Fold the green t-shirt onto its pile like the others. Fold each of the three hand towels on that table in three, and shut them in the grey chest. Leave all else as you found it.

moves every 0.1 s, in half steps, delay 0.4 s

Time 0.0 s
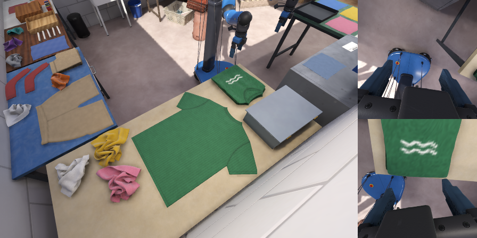C558 R589689503500600500433500426094e581655578 L688689572500600500433500426094e664649647

hold
B500499500
B500497499
B501493499
B501490499
B501487498
B501483497
B502480497
B503477497
B503474496
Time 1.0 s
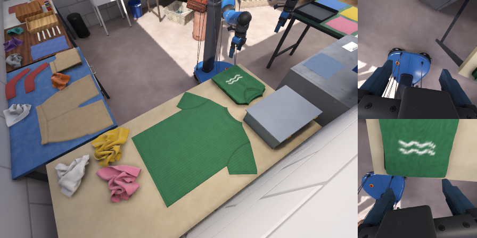C558 R587688500500600500433500426094e579655575 L686689570500600500433500426094e661649643

B502471495
B503468495
B503465495
B503463494
B503460493
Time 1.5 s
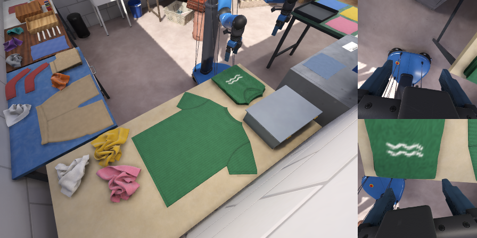C558 R577688490500600500432500427094e569655564 L677689558500600500432500427094e653649632

B504457493
B504455493
B505453493
B505450492
B505448492
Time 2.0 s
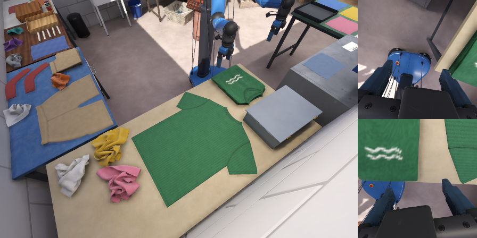C558 R563689476500600500430500428094e557655552 L663689542500600500431500428094e643649617

B504448492
B505446492
B505444491
B505442491
B505441491
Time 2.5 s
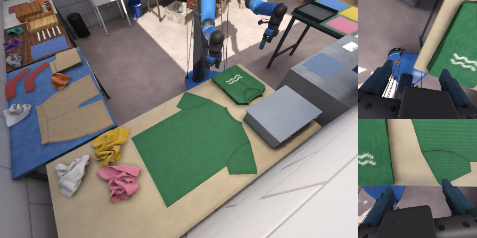C558 R539689454500600500428500430094e534655527 L642689517500600500428500430094e621649590

B505440491
B505439490
B505439490
B506439490
B506439491
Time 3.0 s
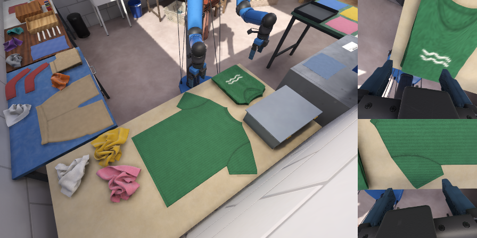C558 R515689433500600500426500433094e515655509 L620689493500600500426500433094e604649569

B505438491
R500500500 L500500500 B505438490
B506438490
B506439491
B505440491
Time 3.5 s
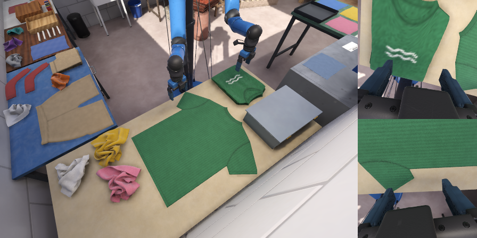C558 R483689407500600500423500436094e483655481 L590689463500600500424500436094e574649537

B505441490
B505442490
B505443491
B505444492
B505445492
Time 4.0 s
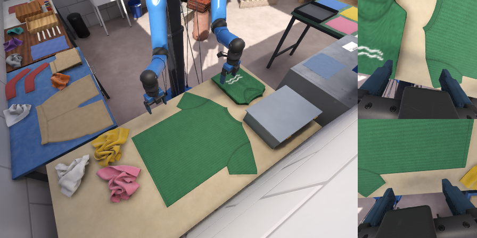C558 R453689384500600500421500439094e455655458 L562690436500600500421500438094e549649511

B505447491
B504449491
B504450492
B504452493
B504455493
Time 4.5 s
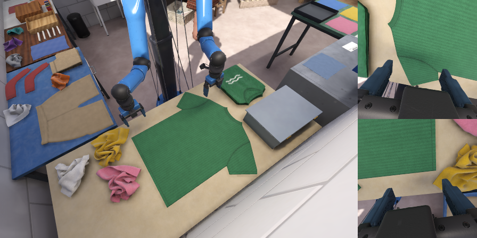C558 R427689367500600500419500441094e435655442 L538689415500600500419500441094e530649492

B504458494
B504460494
B504463494
B503466494
B503468495
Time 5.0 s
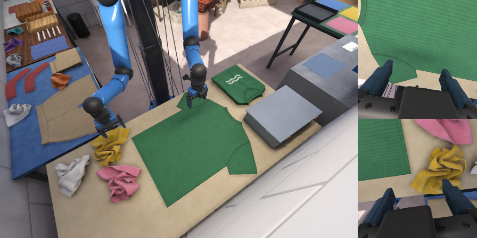C558 R399689349500600500417500444094e408655423 L511689393500600500417500444094e505649470

B503471496
B502474496
B502477496
B502480497
B502483498
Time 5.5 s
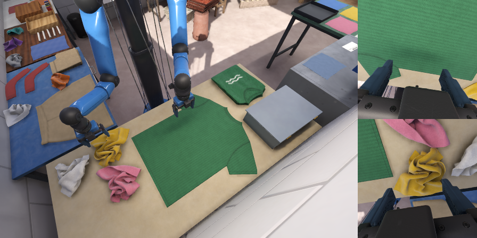C558 R381689338500600500416500445094e392655412 L494689380500600500416500445094e490649457

B501487498
B501490498
B500494499
B500497500
hold
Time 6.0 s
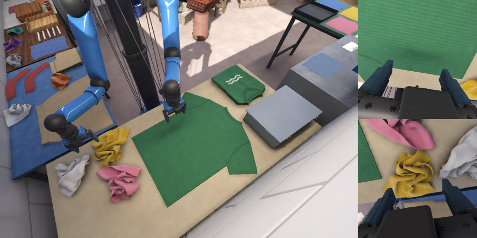C558 R370689331500600500416500446094e383655406 L484689372500600500416500446094e481649450

hold
hold
hold
hold
R498502500
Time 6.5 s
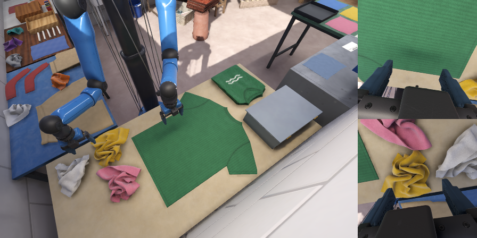C558 R368689330500600500415500447094e381655405 L482689371500600500415500447094e479649449

R500510500e500510500 L500510500e500510500
R500524502e500528500 L500526502e500528500
R502540502e500540500 L500542502e500540500
R500550500e500542502 L500550500e500542502
R500550498e500540502 L500550498e500540502
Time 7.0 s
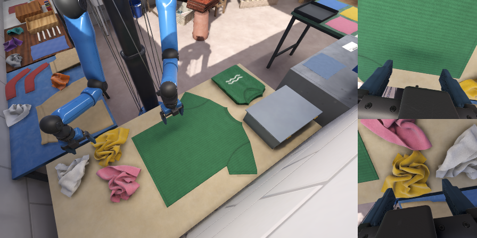C558 R368689330500600500415500447094e381655405 L482689371500600500415500447094e480649449

R500540500e500540500 L500540500e500540500
R500538500e500540500 L500536500e500540500
R500538500e500540500 L500536500e500540500
R500528502e500538498 L500530500e500538498
R500512500e500526496 Le500526498
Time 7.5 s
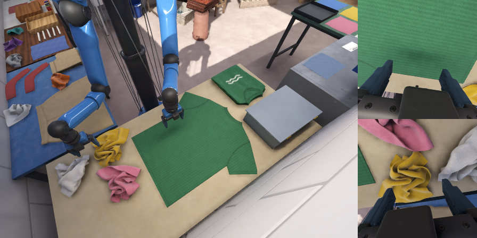C558 R368701330500600500415500447094e381667405 L482702371500600500415500447094e479660449

R500502500
hold
hold
hold
R511504509 L506502522
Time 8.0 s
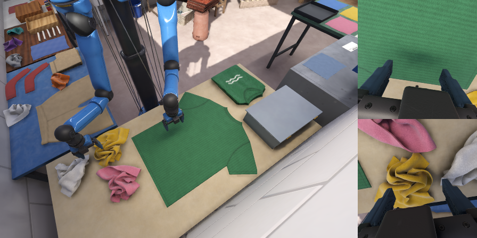C558 R368708330500600500415500447094e381675405 L482709370500600500415500447094e480668448

R519506517498500500494 L511502543500500500494
R513502515 L515502565
R505498508 L516502577
L512500551
L503500518
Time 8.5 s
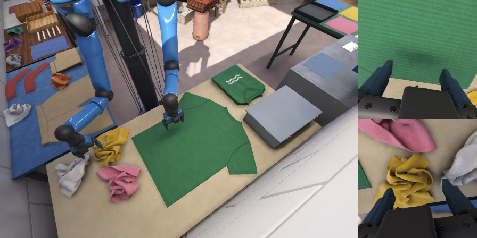C558 R369709331500600500415500447094e382675406 L482709372500600500415500447094e480669450

hold
hold
hold
hold
hold
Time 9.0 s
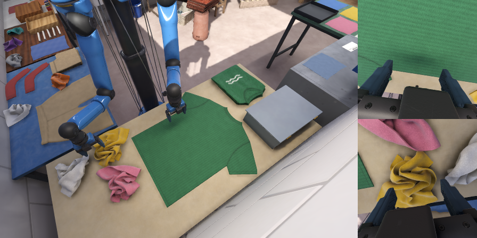C558 R371709333500600499415499447088e382676408 L485709386500600500415500447092e480675462

hold
R511502509498500498497 L505502516498500498497
R526506520498500498491 L509506535496500498491
R539508535496500496500 L514510557494498496500
R550510546492498495485 L518512575492498495485
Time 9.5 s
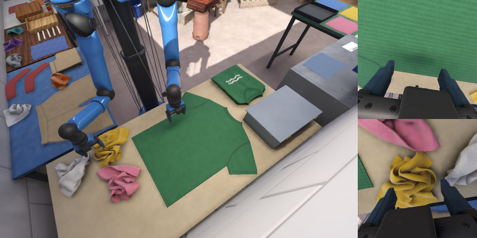C558 R371709333500600499415499447088e382676408 L485709386500600500415500447088e480675462

R552512550492498495500 L518512583490500495500
R550512548492498495495 L516512581492500495495
R548514547494500494500 L514516579496498494500
R546516545498500496496 L512516579498500498496
R544518545502500500500 L512516581500500500500
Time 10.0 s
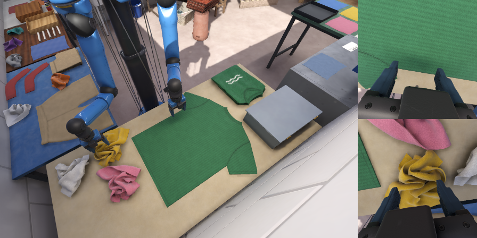C558 R380711341503600494416500446073e386680421 L489712399503600494416500446073e480680481

R542518547504500502496 L510518581504500502496
R540518549504500502500 L510518583
R540518549504500502496 L508518584504500502496
R538518549504500502500 L506518584504500502500
R538520547504500502496 L506518582504500502496
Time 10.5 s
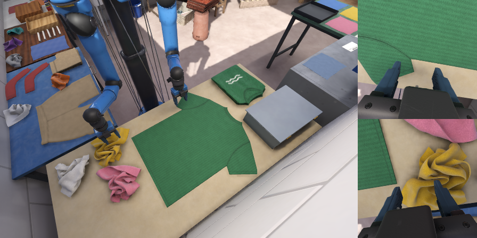C558 R393715354505600492416500446060e387681436 L492716422505599491416500446060e477681505

R536520545504500502500 L504518584506500504500
R534520546 L504518580
R527516536504500500500 L503516564
R518512525 L501510546502500500500
R509506513 L502504524
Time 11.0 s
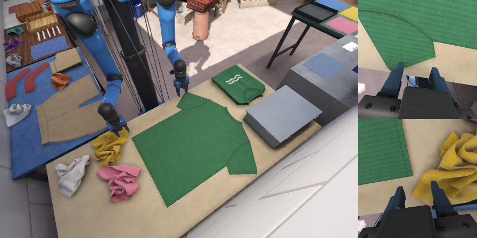C558 R404721367503600495416500446052e385681446 L494721445503600495416500446052e469676525

R502502504500498500497 L500502506502500500497
R500500500500500500497 L500500500502500500497
hold
R500500500 L500500500
hold
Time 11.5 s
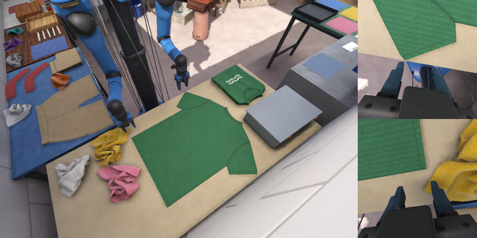C558 R409724374502600497416500446052e383680450 L495724458502600496416500446052e462672533

hold
hold
R502512496 L504512500
R506526494502500502497 L508526497500500502497
R507540489 L512540497502500502500
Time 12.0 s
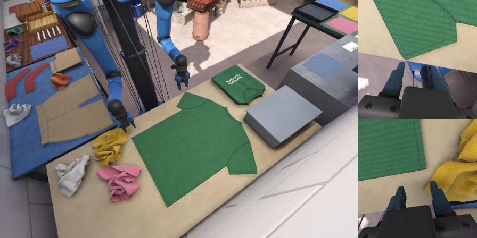C558 R409724374502600497416500446049e383680450 L495724458502600497416500446049e462672533

R509550487502500502500 L514550495
R509554487502500502500 L516554495502500502500
R509554487 L516554497502500502497
R507542489502500500500 L512544497
R506530494 L508530497502500500500
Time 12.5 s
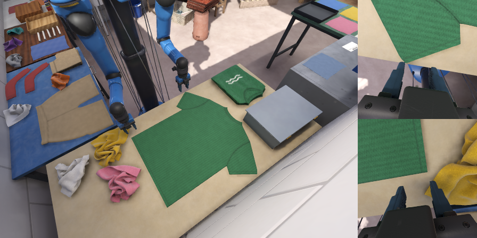C558 R410731373501600498416500446046e383681448 L497731457501600498416500446049e461673530

R504518498 L504518500
R502510500500498500497 L502510500
R500510500500498500497 L500510500
R498514500 L500512500
R500514500 L500514500
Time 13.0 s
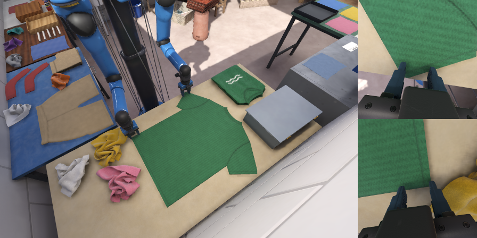C558 R412743370500600501416501446046e385681445 L500743456500600500416500446044e461675526

R500512500 L500514500
R500510498 L500512500
R500508500 L498508500
R500504500
hold
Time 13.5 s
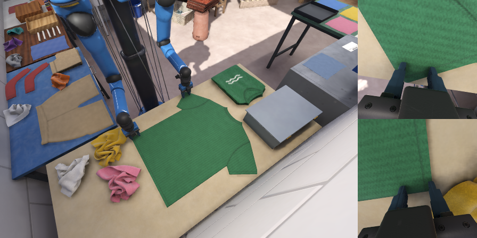C558 R412746370500600501416501445043e385681444 L500746456500600500416500446044e462675525

hold
R500504502500502500492 L500504500500500500490
R502504502500500500490 L500504500500500500490
R504504504502500500490 L500504500500500500490
R504504504502500500500 L500504500500500500490
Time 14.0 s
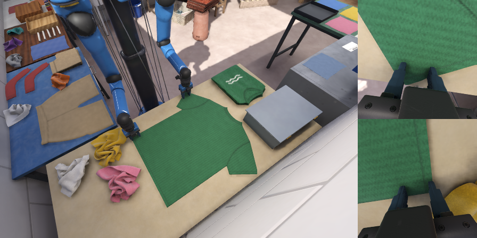C558 R412747370500600500416500445043e385681444 L500747456500600500416500446044e462675525

R506504506500500500490 L500504500500500500490
R506504506500500500490 L500504500500500500490
R506504506502500500490 L500504500500500500490
R506504506502500500490
R504504506502500500490 L500504502502500500490
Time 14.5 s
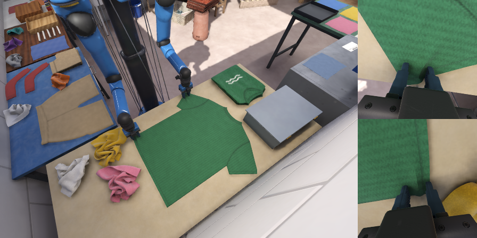C558 R413747370500600499416500446033e384681445 L500747456500600500416500446034e462675525

R504504506502500500491 L500504502502500500490
R504504506 L500504500500500500492
R506504506502500500495 L500504500500500500492
R506504506500500500495 L500504502500500500492
R506504506
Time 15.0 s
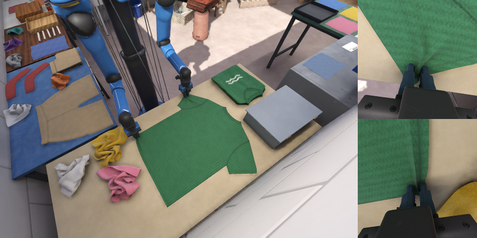C558 R415747371500600500416500446010e384681445 L500747456500600500416500446015e462675525

hold
R502504504
R502504504
hold
hold
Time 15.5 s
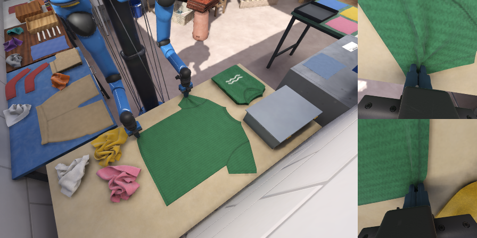C558 R416747372500600499416499446005e384681445 L500747456500600499416500446006e461675525

R502498502 L502492496
R502490500 L505478492498500498500
R504482494 L511460485
R505476490 L515448481496500498500
R507472489 L516444475494500496500
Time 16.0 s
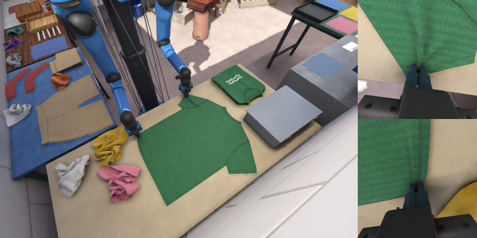C558 R416747372500600499416500446005e384681445 L500746456500600500416500446005e462675525

R507474489 L516446475496498496500
R507476489 L518448473496500496500
R509476487 L520450470494500496500
R509476485 L522452468494500496500
R511478483 L523452464496500496500
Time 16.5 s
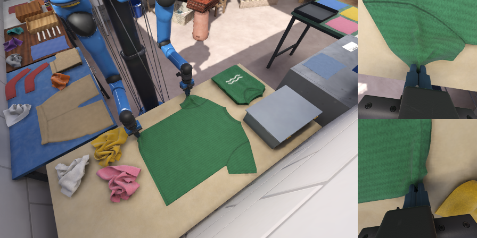C558 R418741370500600500416500446005e385681443 L504733450503600495416500445005e463676523

R511480485 L523454462496500496500
R511480483 L525458460494500496500
R511480481 L527460460494500496500
R513482481 L529462458496500496500
R513484481 L529466456496500496500
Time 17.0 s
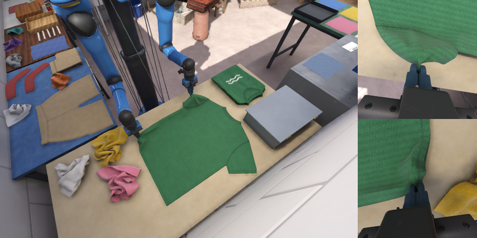C558 R420734366500600500416500446005e387681438 L510720441506599490416500446005e467679515

R513486481 L531472454494500496500
R514488479 L532476451494500496500
R514490477 L532480449494500494500
R514492477 L534484447494500494500
R514494477 L534488447494500496500
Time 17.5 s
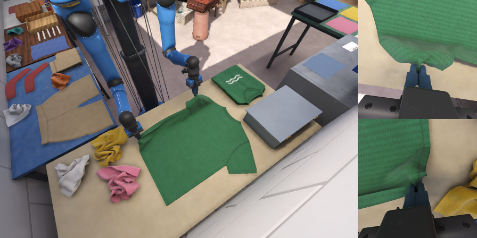C558 R424730361500600500416500446005e390681432 L518710429510598485416500446005e474681502

R514498477 L534494447494500496500
R514500477 L534502447
R516502477 L534508449496500498500
R516504477 L532510449496500496500
R514506479 L532514449
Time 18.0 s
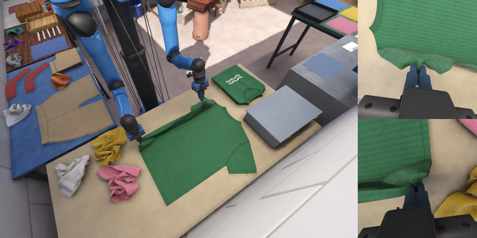C558 R427728355500600500416500446005e393680427 L526706416513597480416500446005e480681492

R513508481 L530520452
R512510479 L529526456498500500500
R512514479 L529530458
R513514481 L527534458
R513516483 L525536460
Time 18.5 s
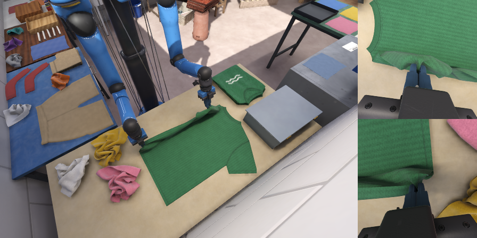C558 R432730348500600500416500446005e396679419 L536710401515596478416500446005e488679479

R511516483 L525540462
R509518485 L524544466
R509520485 L522546468
R509520485 L520546470
R509522487 L518548473
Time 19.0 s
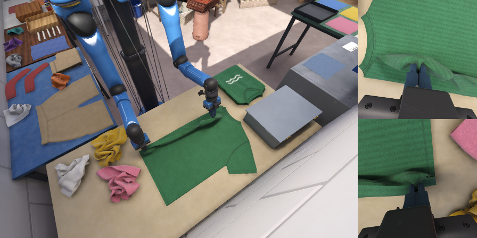C558 R435733343500600500416500446005e399677415 L543719390514596477416500446005e493677472

R507522489 L516550475
R507522489 L516552475
R505522490 L514552477
R505518492 L511542483
R504512496 L507530489
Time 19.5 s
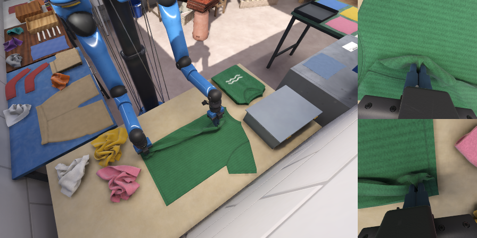C558 R438740339500600500416500446005e401676410 L549734381514596477416500446005e499672462

R500506500 L504514496
R498502500
hold
hold
R500492502 L498484504
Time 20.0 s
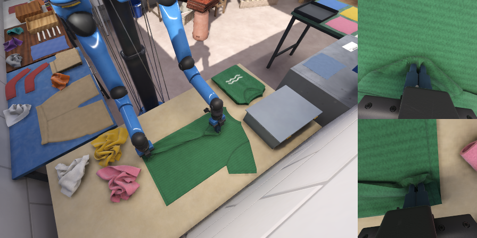C558 R439744337500600500416500446005e403675408 L552744377514596477416500446005e502669456

R496484504 L495464508
R492474507 L489446515498500498500
R491468509 L486432523
R491466513 L482428527
R489468515 L480430530
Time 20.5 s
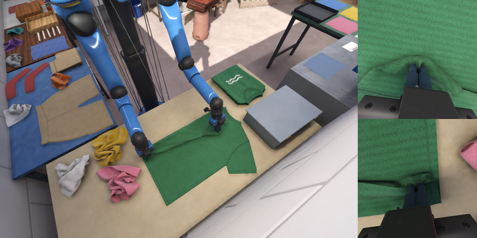C558 R439743337500600500416500446005e402675408 L551740377515596477416500446005e501670458

R489472515 L478434534498500498500
R491474515 L477438536
R489476519 L473440542498500498500
R486476521 L469442546
R486478521 L466448551498500498500
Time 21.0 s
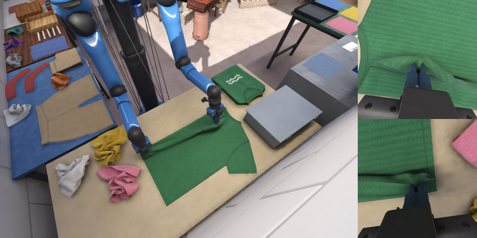C558 R436735340500600500416500446005e400676411 L547723384516596475416500446005e497674465

R484482523 L466454553
R482486527 L464458557498500498500
R482488529 L462462559496500498500
R480488530 L461468561496500498500
R478492532 L459476563496500496500
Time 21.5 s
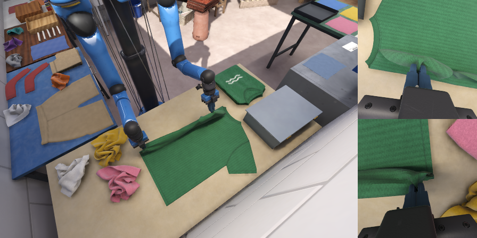C558 R432728346500600500416500446005e397678418 L538706398518594472416500446005e489679478

R478498534 L459488563496500496500
R478502534 L461500561496500498500
R478510534 L461514561498500498500
R480518532 L460524559498500498500
R484518525 L468524549498500498500
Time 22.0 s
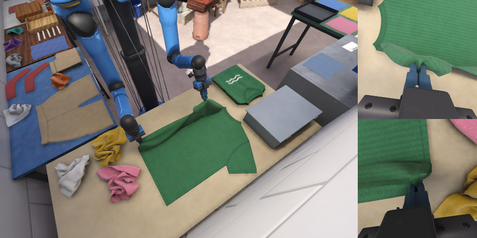C558 R427726354500600500416500446005e394680424 L528699413520593469416500446005e481681491

R487514517 L478522534
R496510504 L496514506
R507504489 L513506481502500502500
R514500479 L527504460506500506500
R518500473 L534508449508500505500
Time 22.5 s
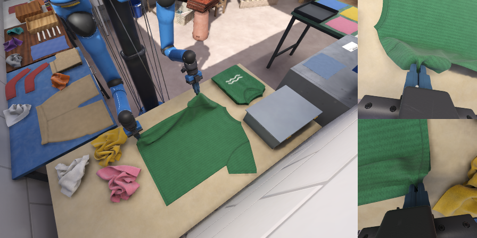C558 R422729362500600500416500446005e389681433 L518703428522591466416500446005e469679511

R518502473 L536508445508500505500
R518500475 L534508447506500506500
R516502475 L532510449506500504500
R514506475 L532514449506500504500
R514508477 L532518449506500504500
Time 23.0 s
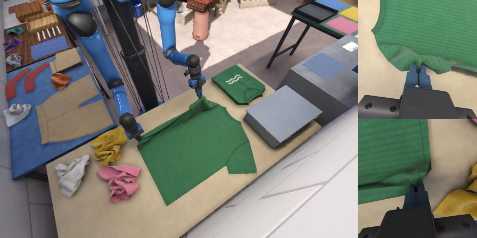C558 R425730358500600500416500446005e390681431 L524706420519594470416500446005e474681503

R514510479 L532522451506500504500
R514512479 L529530454506500504500
R513514481 L527536458504498504500
R511516483 L525542462504498504500
R509518485 L525548464504500502500
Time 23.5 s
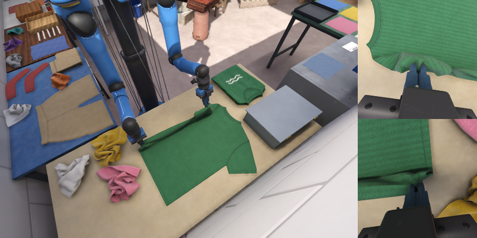C558 R430732351500600500416500446005e395679422 L534711404515596477416500446005e486680483

R509518487 L522550466504502502500
R509518487 L518550471502500502500
R507518489 L516552475502500502500
R505518490 L516556477502500502500
R505520492 L514558479502500502500
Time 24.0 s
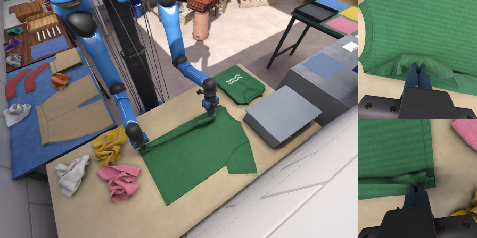C558 R433737346500600500416500446005e397678417 L541724394511598482416500446005e493677472

R506520494 L511558483
R504516496 L507550487502500500500
R502512496 L505536492
L504516496500500500500
L500504500
